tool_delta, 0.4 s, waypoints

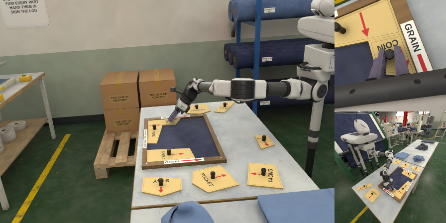R -21 617 1488, -63 78 5, 9 0 100, 16. Base. Camera 647, -2 36 93, 100 7 0

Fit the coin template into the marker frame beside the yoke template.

R499501502500500500524 B500500500
